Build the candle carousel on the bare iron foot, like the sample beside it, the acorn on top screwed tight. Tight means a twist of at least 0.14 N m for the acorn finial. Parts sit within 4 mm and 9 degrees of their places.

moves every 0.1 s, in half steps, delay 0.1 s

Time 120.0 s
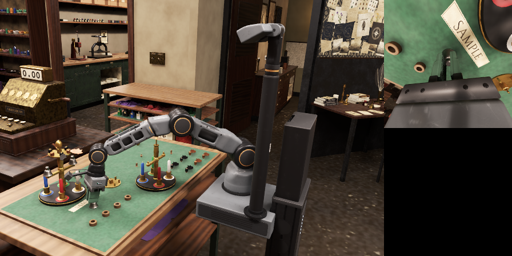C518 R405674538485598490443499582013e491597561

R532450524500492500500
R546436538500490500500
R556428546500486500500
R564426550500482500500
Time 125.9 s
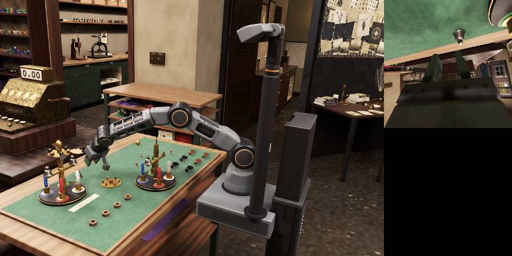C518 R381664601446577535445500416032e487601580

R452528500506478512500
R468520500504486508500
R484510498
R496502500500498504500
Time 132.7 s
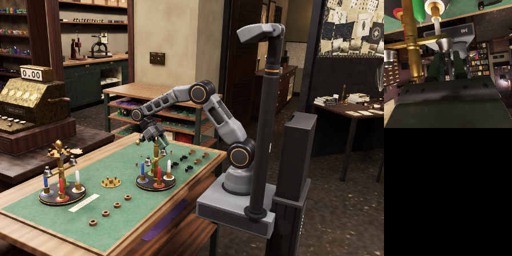C518 R471644611563571469544501590024e511574597

R468486508504500508500
R454496504508498518510
R432510496514496530500
R410526491520496540500
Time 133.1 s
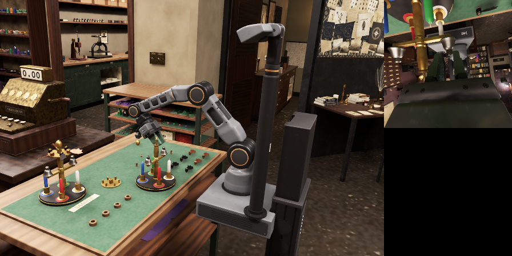C518 R463642613556578472543501590024e509576597

R404538483520496546500
R406544475520496546500
R410546469520496544500
R414552465518498542500
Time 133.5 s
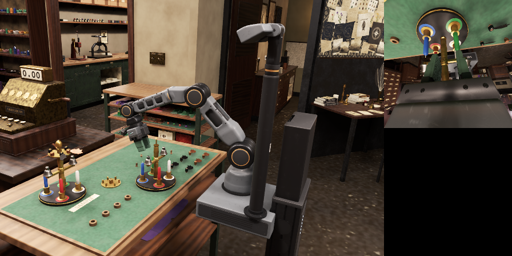C518 R443650608529595487540500592034e505577592

R420556461516498540500
R424556456514496538500
R426558454514496534500
R432558454512498530500
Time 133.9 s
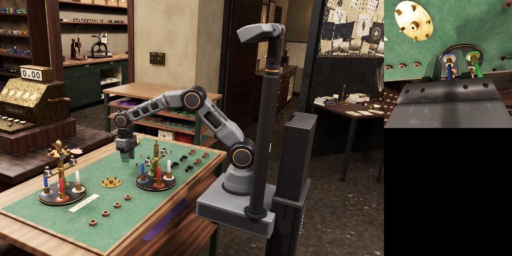C518 R425661600501600499538500593034e501581586

R442552456508498526500
R454544462506498520500
R468532472504500512500
R480520482502500506500
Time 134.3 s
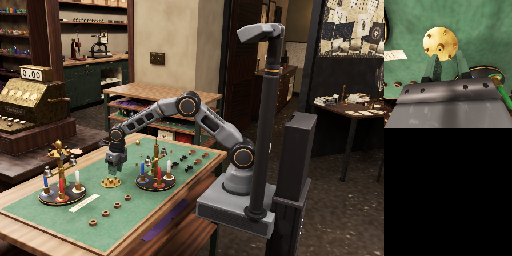C518 R414672591485599505536500593034e496586582

R490508490
hold
hold
hold
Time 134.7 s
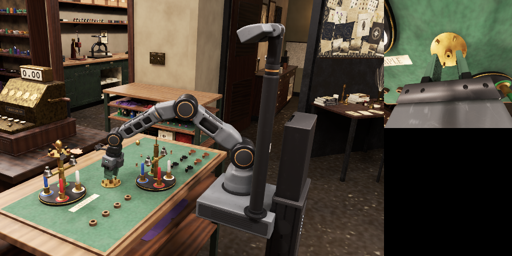C518 R412674589484598506536500593034e495587581

R500506502
R498514502
R496520502
R496522502
R498522502
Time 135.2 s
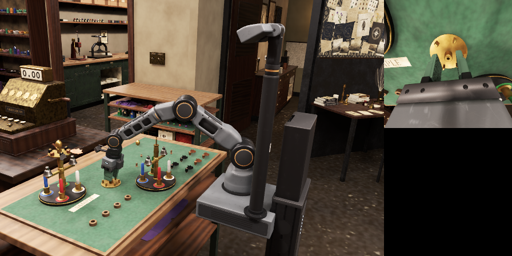C518 R411677589483598506536501593034e494589582

R498518502500500500467
R498512502
hold
R500502500
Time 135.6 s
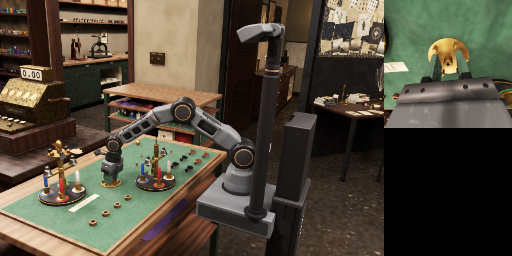C518 R410680590484598506536500593034e493591582

hold
hold
hold
hold
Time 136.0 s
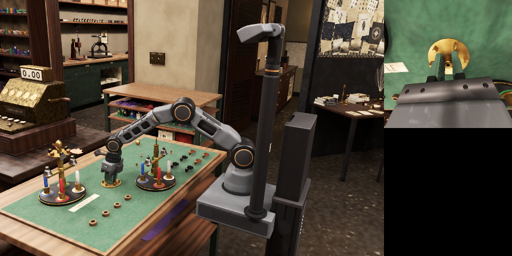C518 R410680590483598506536501593018e493591582

hold
R500488500
R500472500
R504450502
R512432504
R522416506
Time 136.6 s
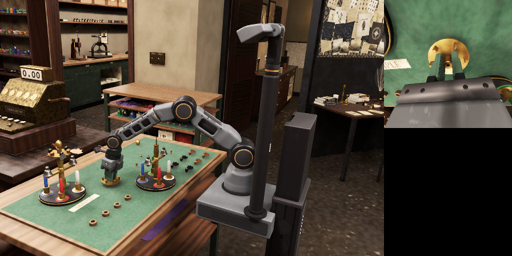C518 R411673590483598506536501593018e496586582

R530406506500502500500
R538404508
R542404508500502500500
R546408508500502500500
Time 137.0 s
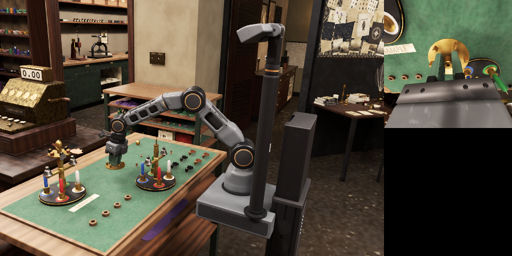C518 R418653592483598506537501593018e507574582

R550410510500504498500
R554412512500504498500
R558416512
R566422512500504500500
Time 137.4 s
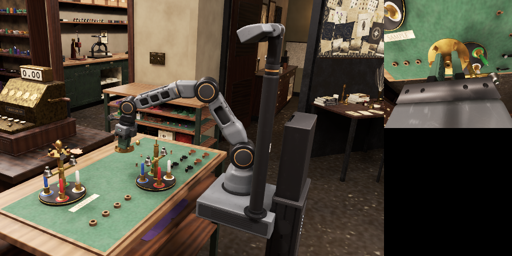C518 R429634594483598506539501592018e521565582

R576430514
R584446513500504500500
R590464513500504500500
R584488511500504498500
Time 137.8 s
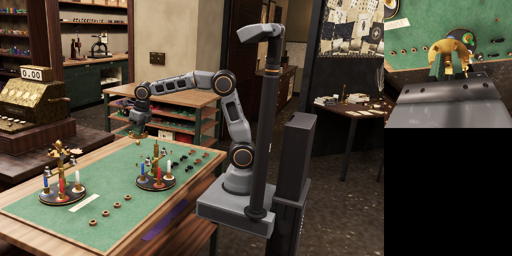C518 R446621596483598507542501591018e540558581

R572506508
R552514506500502498500
R534512502
R516506500
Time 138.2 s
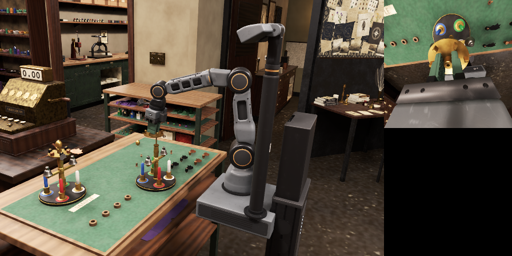C518 R460622598484598507544501590018e550556580

hold
hold
hold
R500500500
R500502500
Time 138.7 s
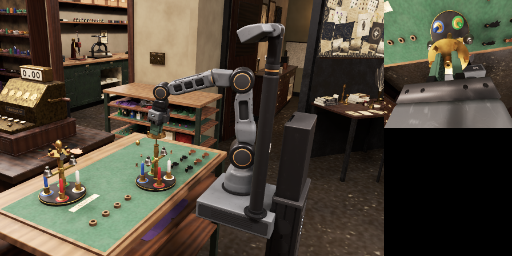C518 R462622598484598507544501590018e551556580

R500504500
R502506500
R502508500
R500510500
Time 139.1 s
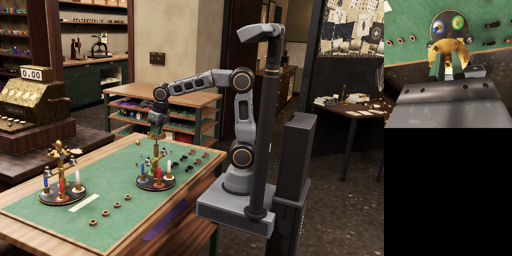C518 R462624598484598507544501590018e551556580

R500510500
R500510500
R500510500
R500510500
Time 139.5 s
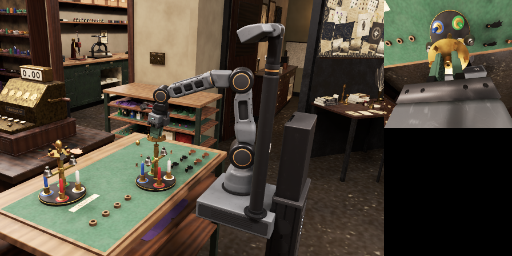C518 R462627598484598507544501590018e550556580

R500510500
R500510500
R500510500
R500510500
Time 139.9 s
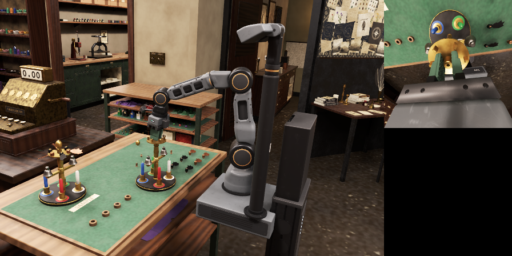C518 R461629598484598507544501590018e549556580

R500510500
R502510500
R502510500
R500508500
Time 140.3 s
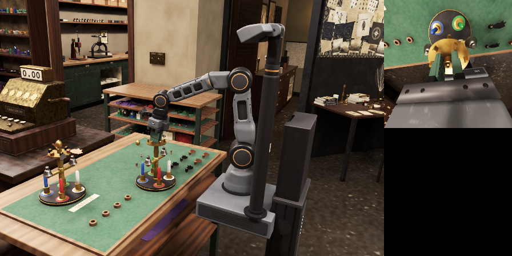C518 R462632598484598507544501590018e549556580

R500510500
R500508500
R500504500
R500502500500500500510
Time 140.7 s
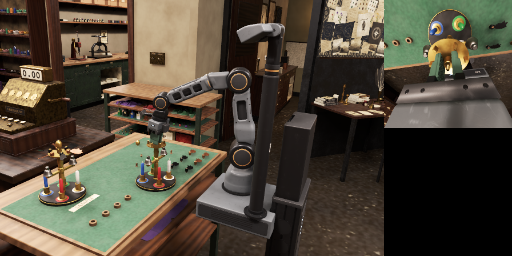C518 R461633598484598507544501590018e548556580

R500502500500500500509
hold
hold
hold
hold
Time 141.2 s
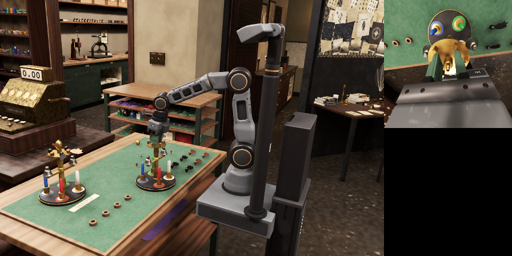C518 R461634598484598507544501590027e548556580

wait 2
R502488500
R504472500
R510456500500502500500
R516450506500506500503
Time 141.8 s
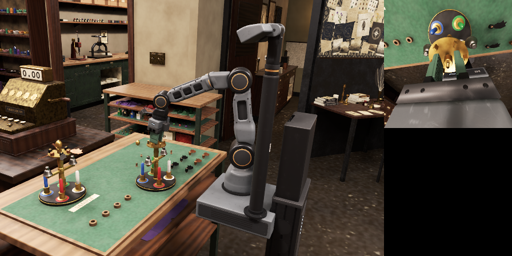C518 R462630598484598507544501590027e550556580

R530458524498518498500
R544474546498532496500
R554502564498546496500
R558524574496554496500
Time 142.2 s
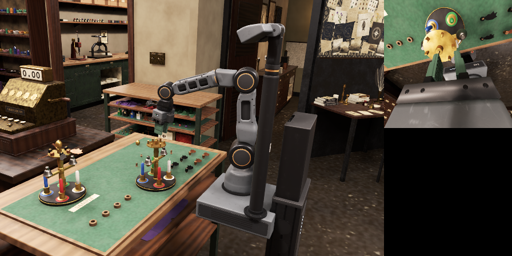C518 R470622604487599508559501581030e557556579

R555538578496556496500
R553546578496556494500
R552554574496556494500
R550556574496554496500
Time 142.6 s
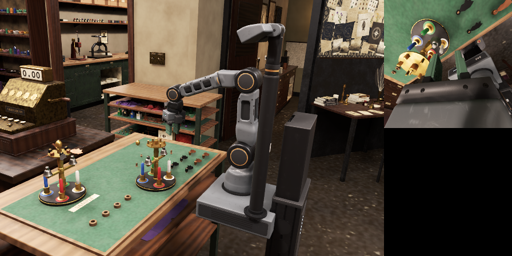C518 R482631621494599509587501550030e556556580

R548558572496552498500
R546560572496552498500
R546560570496550498500
R546562570496548500500
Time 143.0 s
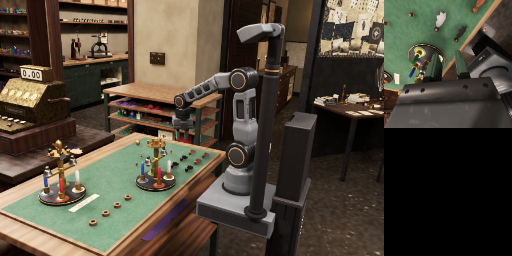C518 R492643637498600506599501512030e550556585

R546562570496544500500
R546562570496542500500
R546562570496538500500
R548562570498534500500
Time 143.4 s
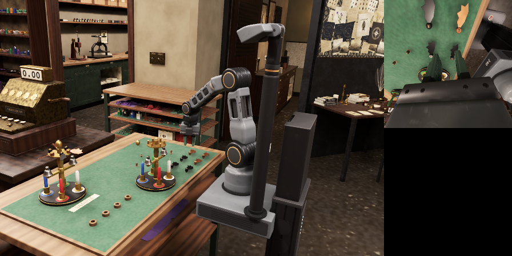C518 R503656652500600503598501479030e544559597

R550560570498530500500
R550556566498524502500
R546548560500516502500
R540540550500508500500
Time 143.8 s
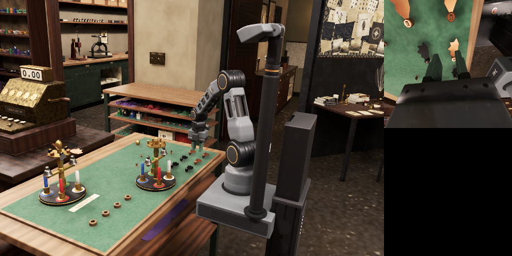C518 R514669666499600500592501460030e542564610

R530530536500504498500
R520520524
R510508512502500500500
hold
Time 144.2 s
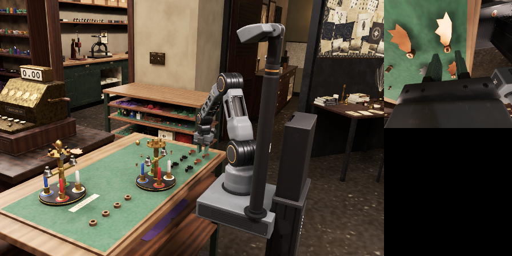C518 R520674673500600500590500457030e543567616

hold
hold
R500506500
R500512500500502500500
